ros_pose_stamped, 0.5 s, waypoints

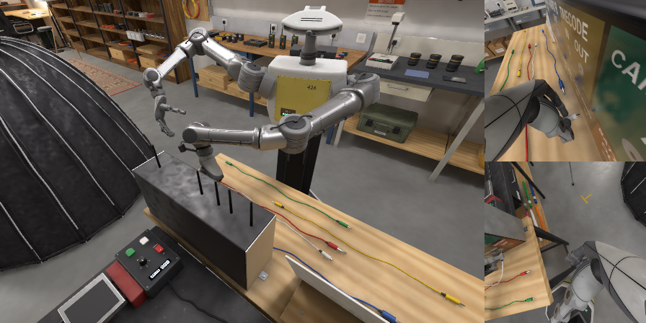R 304 -531 1021, 4 88 -47, 48 -42 -77, 104, tips 9 -10 133, 25 112 135, 7 113 135, -11 113 131. L 556 -267 909, 27 -31 -91, -22 -94 25, 0, tips 18 -39 122, 19 -60 124, 7 -48 67, -11 -47 60. Base. Camera 1075 111 1576, -71 -29 -64, -36 93 -3
right_pose: {position: {x: 0.3037, y: -0.5310, z: 1.0208}, orientation: {x: -0.832, y: -0.204, z: -0.143, w: 0.496}}
right_gripper: {position: 0.1037}
right_thumb: {thumb_x: 0.0087, thumb_y: -0.0101, thumb_z: 0.1330}
right_index: {index_x: 0.0249, index_y: 0.1124, index_z: 0.1349}
right_middle: {middle_x: 0.0065, middle_y: 0.1128, middle_z: 0.1353}
right_ring: {ring_x: -0.0114, ring_y: 0.1132, ring_z: 0.1313}
left_pose: {position: {x: 0.5558, y: -0.2675, z: 0.9090}, orientation: {x: 0.973, y: -0.091, z: 0.153, w: 0.144}}
left_gripper: {position: 0.0000}
left_thumb: {thumb_x: 0.0178, thumb_y: -0.0392, thumb_z: 0.1223}
left_index: {index_x: 0.0194, index_y: -0.0603, index_z: 0.1240}
left_middle: {middle_x: 0.0069, middle_y: -0.0483, middle_z: 0.0674}
left_ring: {ring_x: -0.0106, ring_y: -0.0467, ring_z: 0.0603}
base: {forward: 0.0000, left: 0.0000, turn_left: 0.000}

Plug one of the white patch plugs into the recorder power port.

right_pose: {position: {x: 0.3036, y: -0.5310, z: 1.0208}, orientation: {x: -0.832, y: -0.204, z: -0.143, w: 0.496}}
right_thumb: {thumb_x: 0.0088, thumb_y: -0.0099, thumb_z: 0.1331}
right_index: {index_x: 0.0249, index_y: 0.1122, index_z: 0.1349}
right_middle: {middle_x: 0.0065, middle_y: 0.1127, middle_z: 0.1354}
right_ring: {ring_x: -0.0114, ring_y: 0.1131, ring_z: 0.1314}
left_pose: {position: {x: 0.5595, y: -0.2687, z: 0.9097}, orientation: {x: 0.975, y: -0.087, z: 0.151, w: 0.139}}
left_thumb: {thumb_x: 0.0208, thumb_y: -0.0481, thumb_z: 0.1186}
left_index: {index_x: 0.0206, index_y: -0.0536, index_z: 0.1209}
left_middle: {middle_x: 0.0069, middle_y: -0.0482, middle_z: 0.0678}
left_ring: {ring_x: -0.0106, ring_y: -0.0462, ring_z: 0.0602}
